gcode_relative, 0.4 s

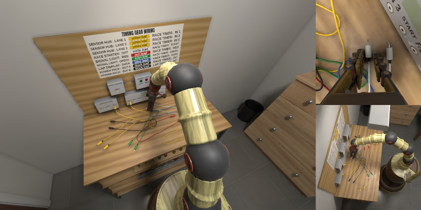R 674 -24 24, 9 16 -98, 86 -51 0, 22. Base. Head -22 48. Camera 50 161 777, 62 -25 -74, -37 -93 0

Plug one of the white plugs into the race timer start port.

G91 G1 X0.0 Y0.0 Z0.0 A0.0 B0.0 C0.0 S0.4
